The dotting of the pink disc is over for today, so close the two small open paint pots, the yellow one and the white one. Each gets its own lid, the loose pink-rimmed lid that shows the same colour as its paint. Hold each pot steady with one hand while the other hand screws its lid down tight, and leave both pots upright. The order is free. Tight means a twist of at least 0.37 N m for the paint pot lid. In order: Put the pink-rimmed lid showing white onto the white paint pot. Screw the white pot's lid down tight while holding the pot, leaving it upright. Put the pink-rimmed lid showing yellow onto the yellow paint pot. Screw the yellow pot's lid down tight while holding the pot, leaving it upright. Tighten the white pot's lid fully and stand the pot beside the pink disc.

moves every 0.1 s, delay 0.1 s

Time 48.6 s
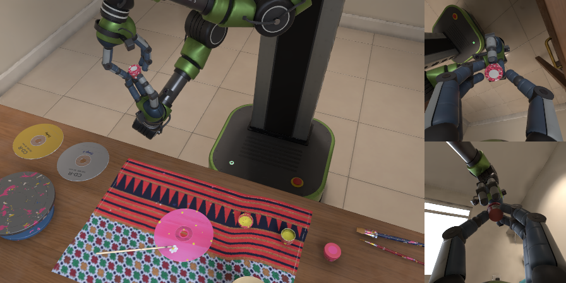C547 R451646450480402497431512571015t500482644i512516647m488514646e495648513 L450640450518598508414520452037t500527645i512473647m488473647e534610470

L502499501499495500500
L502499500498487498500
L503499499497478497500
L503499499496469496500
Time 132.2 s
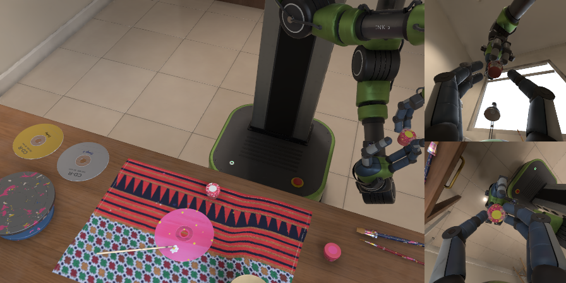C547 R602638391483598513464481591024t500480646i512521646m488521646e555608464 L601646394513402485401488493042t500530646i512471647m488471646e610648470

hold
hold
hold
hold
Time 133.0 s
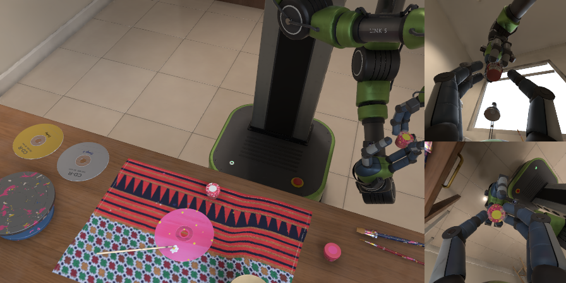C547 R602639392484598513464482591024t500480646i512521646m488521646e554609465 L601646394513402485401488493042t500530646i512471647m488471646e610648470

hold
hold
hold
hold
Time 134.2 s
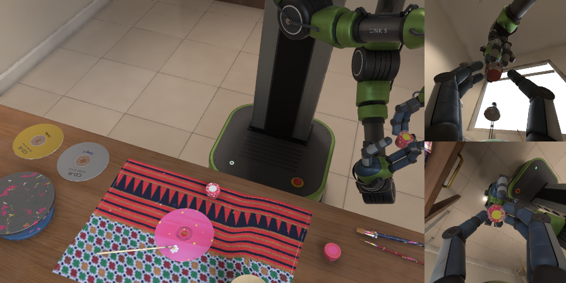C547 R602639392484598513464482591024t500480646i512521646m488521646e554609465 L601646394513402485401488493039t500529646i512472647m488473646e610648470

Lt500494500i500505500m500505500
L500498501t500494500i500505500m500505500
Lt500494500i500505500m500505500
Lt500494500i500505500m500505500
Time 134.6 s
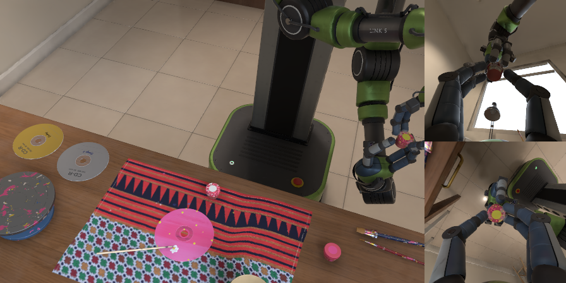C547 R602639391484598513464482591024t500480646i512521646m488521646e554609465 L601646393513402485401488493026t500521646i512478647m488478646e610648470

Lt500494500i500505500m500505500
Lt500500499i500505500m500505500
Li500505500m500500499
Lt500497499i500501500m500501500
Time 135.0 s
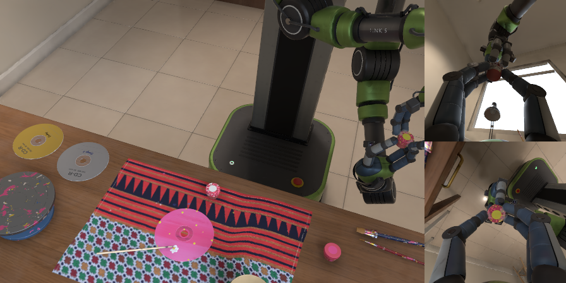C547 R602639392484598513464482591024t500480646i512521646m488521646e554609465 L601646393513402485401488493020t500519646i512483647m488482647e610648470

Lt500488497i500504498m500506498
Lt500482493i500509496m500511496
Lt500484494
Rt500508498i500494499m500494499 Lm500512496
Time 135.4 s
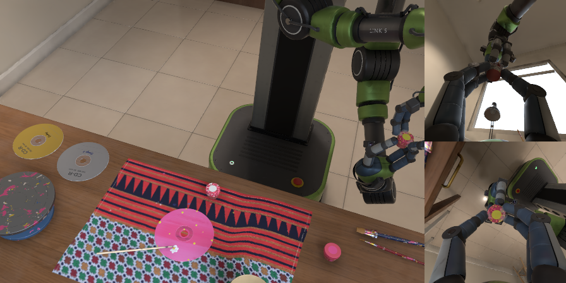C547 R602639392484598513464482591024t500480646i512521646m488521646e554609465 L601646393513402485401488493016t500516645i512484646m488482647e610648470

Rt500507498m500495499
Ri500495499
hold
hold
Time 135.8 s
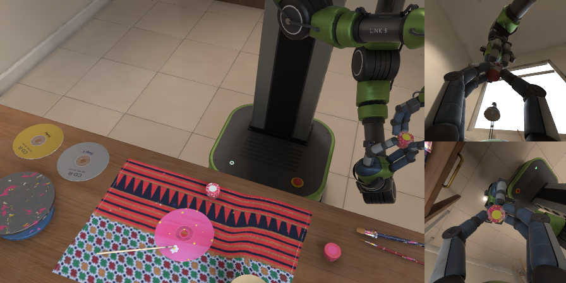C547 R602639392484598513464482591024t500480646i512521647m488521646e554609465 L601646393513402485401488493016t500516645i512484646m488482647e610648470

Lt500485494i500510496
Rt500508497i500494498m500494498 Lt500484494i500511496m500513496
Rt500509497i500493498m500493498 Lt500482492i500513495m500515495
Ri500492498 Lt500481492i500514495
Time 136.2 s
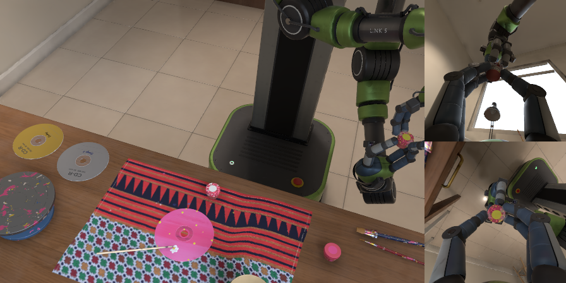C547 R602639392484598513464482591024t500480646i512521647m488521646e554609465 L601646393513402485401488493016t500516645i512484646m488482647e610648470

hold
hold
hold
hold
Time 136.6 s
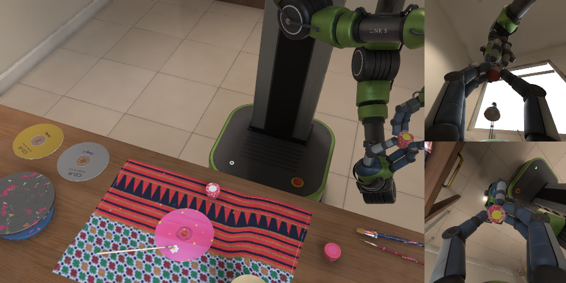C547 R602639392484598513464482591024t500480646i512521647m488521646e554609465 L601646393513402485401488493015t500516645i512485646m488482647e610648470

hold
hold
hold
hold
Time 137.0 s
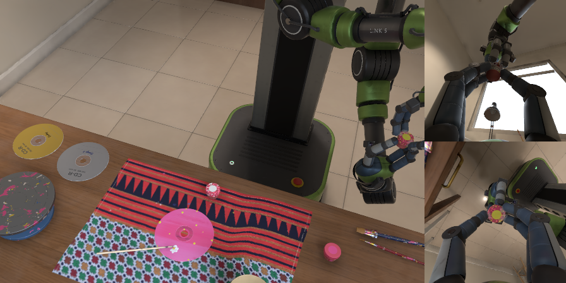C547 R602639392484598513464482591024t500480646i512521647m488521646e554609465 L601646393513402485401488493015t500516645i512485646m488482647e610648470

hold
hold
hold
hold
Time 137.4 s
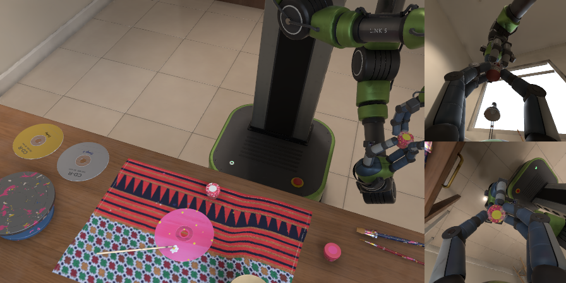C547 R602639392484598513464482591024t500480646i512521647m488521646e554609465 L601646393513402485401488493015t500516645i512485646m488482647e610648470

hold
hold
hold
hold
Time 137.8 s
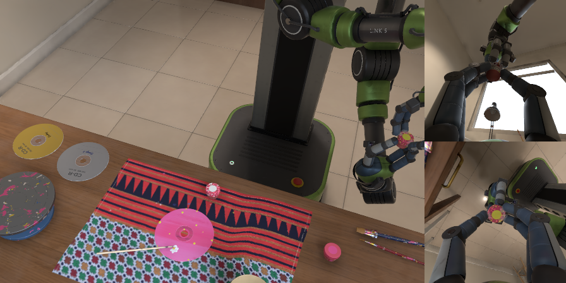C547 R602639392484598513464482591024t500480646i512521647m488521646e554609465 L601646393513402485401488493015t500516645i512485646m488482647e610648470

hold
hold
hold
hold
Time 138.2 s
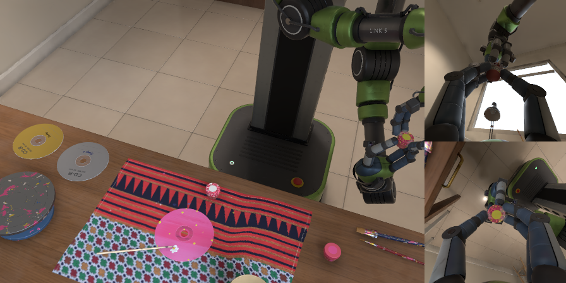C547 R602639392484598513464482591024t500480646i512521647m488521646e554609465 L601646393513402485401488493015t500516645i512485646m488482647e610648470

hold
hold
R499499501500501501500
R499499501500505502500t500511496i500491497m500492497
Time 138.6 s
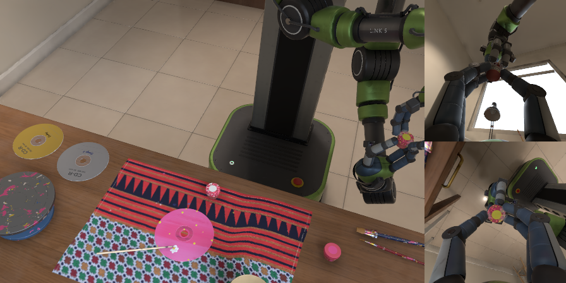C547 R602639392484598513464482591024t500480646i512521647m488521646e554609465 L601646393513402485401488493015t500516645i512485646m488482647e610648470

R499499501500512504500m500491497
R499499501499522505500
R499499501498531506500
R499499501497537507500
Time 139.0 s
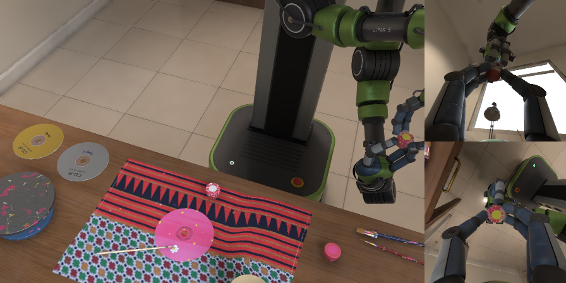C547 R602639391482597516477481595024t500480645i512521647m488521646e556606464 L601646393513402485401488493015t500516645i512485646m488482647e610648470

R499499501497540507500
R499499501496542507500
R499499501496542507500m500491498
R499499501496542507500 L499499501
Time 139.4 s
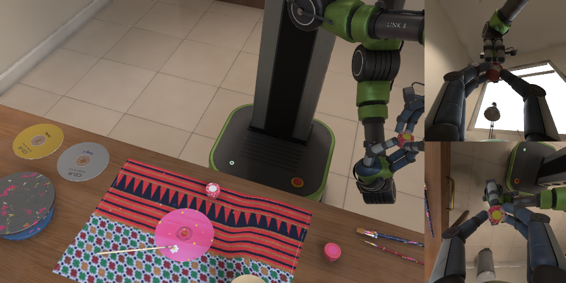C547 R602639392483596521519483597024t500480645i512520647m488523646e561599461 L601646393513402485401487494016t500515645i512483647m488481647e610648470

R499500500496542507500
R500500500496537506500t500508498i500495499
R500500500496531505500i500499500m500486496
R500500500496521503500t500505499i500501501
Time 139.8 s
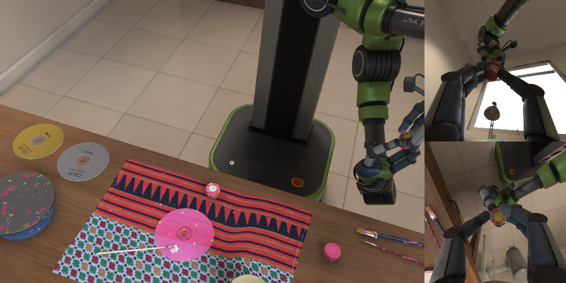C547 R601639392485596525557488581019t500485644i512514645m488528648e564586458 L602647393514402484401487494017t500512644i512478648m488479648e610648469

Rt500507497i500498499m500484496
Lm500520493
R501501499i500497499
hold
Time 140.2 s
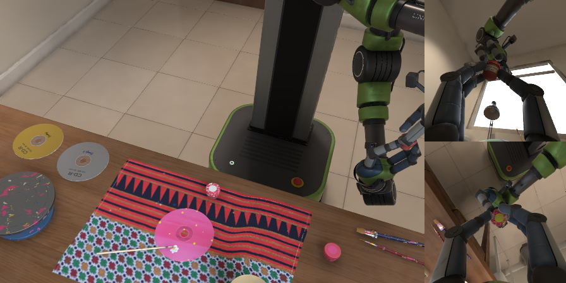C547 R601639392485595526567490573017t500487643i512513644m488529648e565583457 L602647393514402484401487495016t500511643i512477648m488478648e610648468

Rt500502500i500501501m500485497
Rt500499501i500504502m500488498
Ri500504501
hold
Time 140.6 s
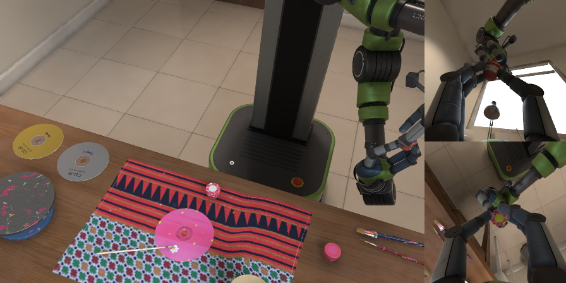C547 R601639392485595526568491573019t500486644i512514645m488529648e565583457 L602647393514402484401486495016t500511643i512477648m488478648e610648468

Ri500501500
hold
Rm500487497
hold
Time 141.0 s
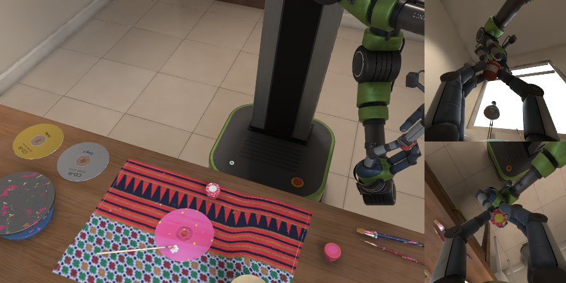C547 R601639392485595526568491573020t500485644i512516645m488529648e565583457 L602647393514402484401486495017t500511643i512477648m488478648e610648468

hold
hold
hold
hold
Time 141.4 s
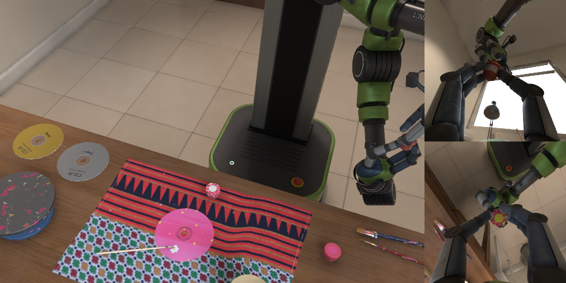C547 R601639392485595526568491573020t500485644i512516645m488529648e565583457 L602647393514402484401486495016t500511643i512477648m488478648e610648468

hold
hold
hold
hold
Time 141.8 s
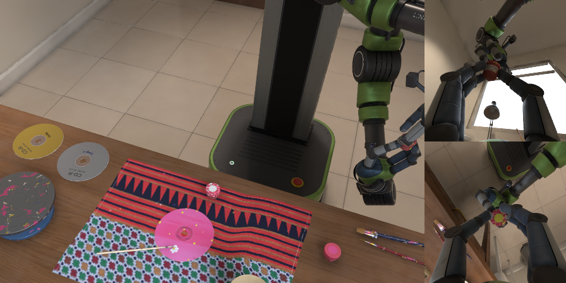C547 R601639392485595526568491573020t500485644i512516645m488529648e565583457 L602647393514402484401486495016t500511643i512477648m488478648e610648469

R501501499498501499500t500501500i500501500m500488498
R501500499498500498500t500494501i500506501m500493498
R501500498497494495500t500486501i500512501m500499499
R501499498496488493500t500484501i500514501m500502499
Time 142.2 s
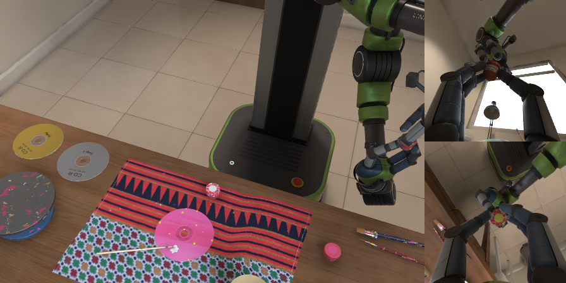C547 R601638392486596526567490574024t500483645i512518646m488529648e565584457 L602647393514402484401486495017t500511643i512477648m488478648e610648469

R501498499496482490500m500502499
R499496502497477490500 Lt500490496i500512496m500514495
R499496502498472490500m500501500 Li500511496
R499497501500467490500 Lt500489495
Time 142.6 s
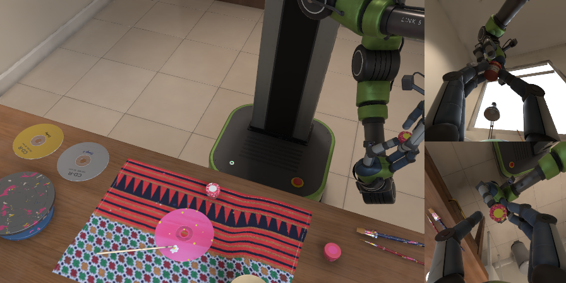C547 R602638391491598520551487585045t500469645i512530647m488531647e561598461 L601646394513402485401488493016t500513644i512481648m488480648e610648470

R500498501502463491500 Lt500488495m500512496
R500499501503460492500
R500499501503458493500
R500499501503458493500
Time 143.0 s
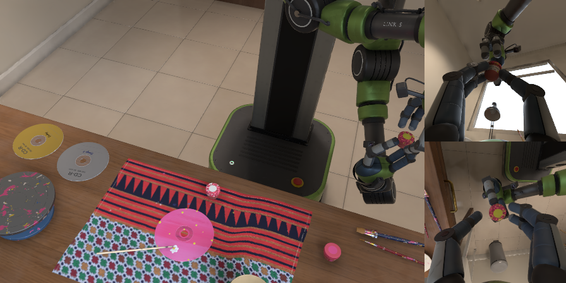C547 R602638391492598519513482598045t500468645i512531647m488531647e556605463 L601646393513402485401488493016t500514644i512481647m488480647e610648470

R500499501502461493500
R500499501502466494500
R500499502501476495500
R499499501501485497500
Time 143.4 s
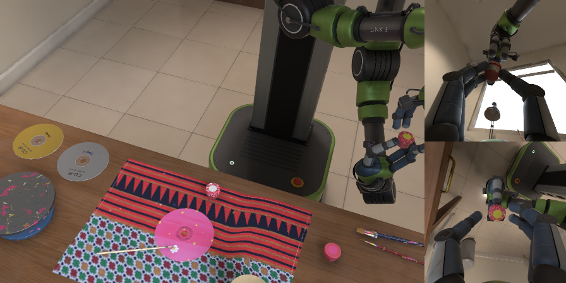C547 R602638391491598518472480594045t500468645i512531647m488531647e553608463 L601646393513402485401488493016t500514644i512481647m488480647e610648470

hold
hold
hold
Lt500487494i500510497
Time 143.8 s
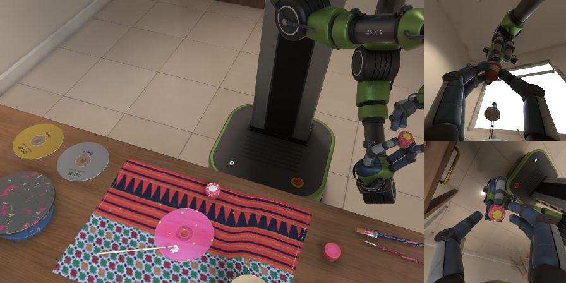C547 R602638391491598518464480591045t500468645i512531647m488531647e552609463 L601646393513402485401488493016t500514644i512481647m488480647e610648470

hold
hold
R500502504494500496500t500505500i500495500m500495500
R501504506489500493500
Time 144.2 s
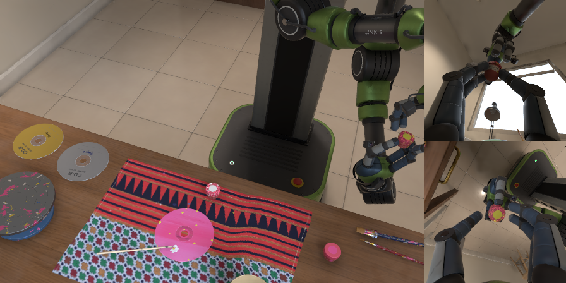C547 R602638391492598518464480591045t500469645i512531647m488531647e552609463 L601646393513402485401488493016t500513644i512481648m488479647e610648470

R501505507488500492500t500505500i500495500m500495500
R500503506490500494500t500505500i500495500m500495500
Rt500505500i500495500m500495500
Rt500505500i500495500m500495500
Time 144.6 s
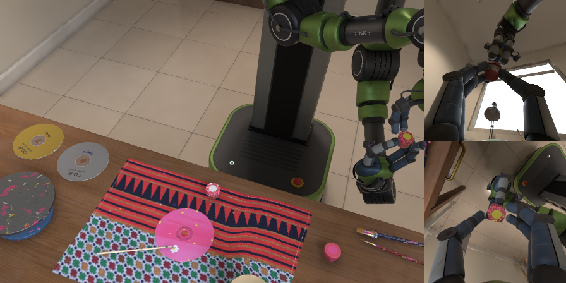C547 R603639392499600507462493592032t500475645i512524647m488525647e549617469 L601646394513402485401488493016t500513644i512481648m488479647e610648470

Rt500505500i500495500m500495500
Rt500505500i500499500m500495500
Rt500501500i500499500m500499500
Rt500504499i500496499m500497499
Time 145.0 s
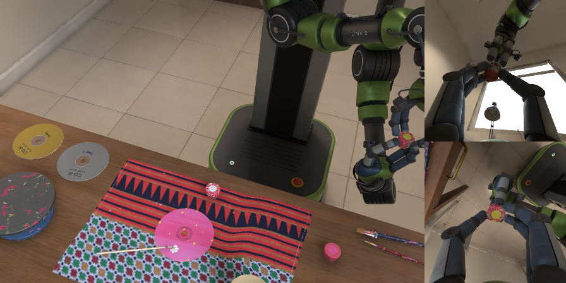C547 R603639392499600505462495593026t500479646i512522647m488521647e549618469 L601646393513402485401488493016t500513644i512481648m488479647e610648470

Rt500507497i500493498m500494498
Rt500509496i500492497m500493497
Rt500508497
Rt500509498i500492498m500493498
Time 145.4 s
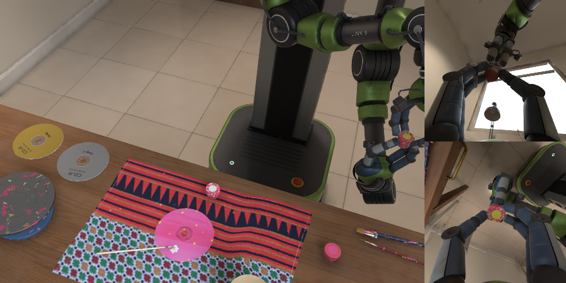C547 R603639392499600505462495593024t500479645i512521646m488520647e549618469 L601646393513402485401488493016t500513644i512481648m488479647e610648470

hold
hold
hold
hold
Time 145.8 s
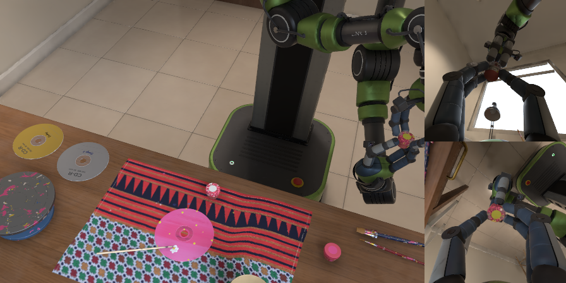C547 R603639392499600505462495593024t500479646i512521647m488520647e549618469 L601646393513402485401488493016t500513644i512481648m488479647e610648470

Lt500493497i500505498m500506498
Lt500500499i500501500m500501500
Lt500501500i500499500m500499500
Lt500503500i500497500m500497500
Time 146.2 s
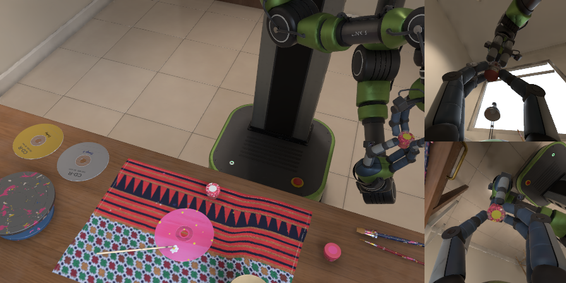C547 R603639392499600505462495593024t500479646i512521647m488520647e549618469 L601646393513402485401488493018t500514644i512480648m488478648e610648470

Lt500503500i500496500m500496500
Lt500510500i500493499m500493499
Lt500513501i500492499m500492499
Li500495499m500496499
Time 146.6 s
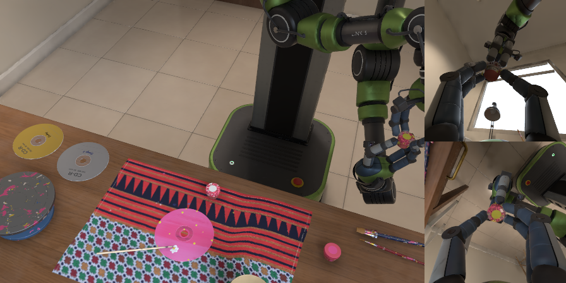C547 R603639392499600505462495593024t500479646i512521647m488520647e549618469 L601646393513402485401488493030t500521644i512475648m488473647e610648470

hold
Lt500503501
hold
hold
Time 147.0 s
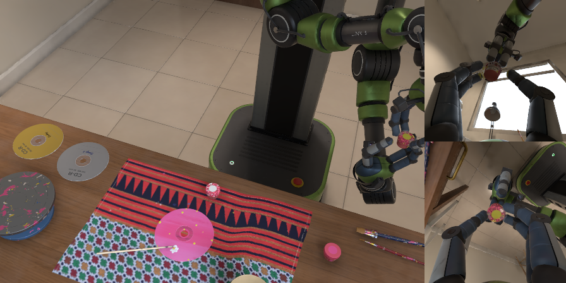C547 R603639392499600505462495593024t500479646i512521647m488520647e549618469 L601646393513402485401488493042t500529645i512471647m488471647e610648470

hold
R500499501501500501500 L499499501
R499499500503500503500
R499498499507500507500
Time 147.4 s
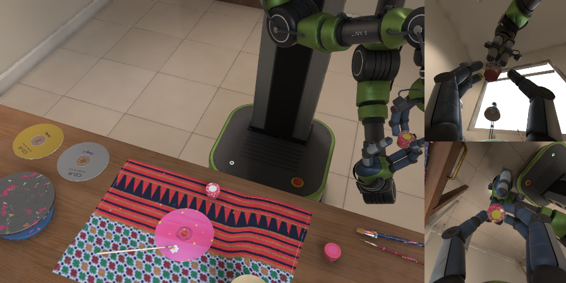C547 R603639392499600506463494593024t500479646i512521647m488520647e549617469 L601646393513402485401488493042t500530646i512471647m488471647e610648470

R498498498510500509500 L499499501
R498498498510500508500
R498498499507500506500
hold
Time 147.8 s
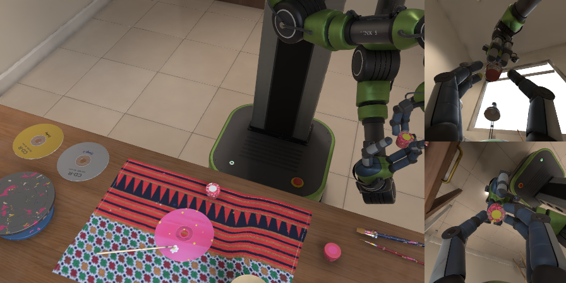C547 R602639392491598515463483591024t500479646i512521647m488520647e552610464 L601646393513402485401488493042t500530646i512471647m488471647e610648470

L499499502
hold
hold
hold
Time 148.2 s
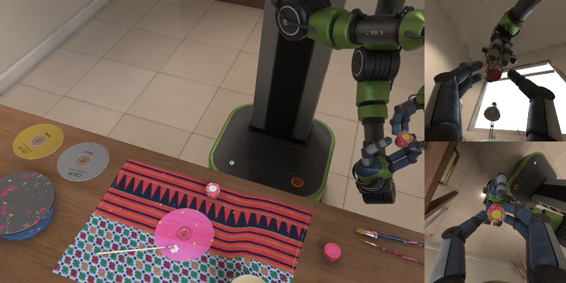C547 R602639392489598517464480591024t500479646i512521647m488520647e553609464 L601646394513402485401488493042t500530646i512471647m488471647e610648470

hold
hold
hold
R500500501
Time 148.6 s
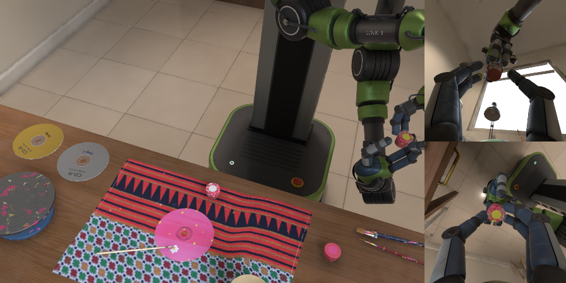C547 R602639392489598517464480591024t500479646i512521647m488520647e553609464 L601646394513402485401488493042t500530646i512471647m488471647e610648470

hold
hold
hold
hold
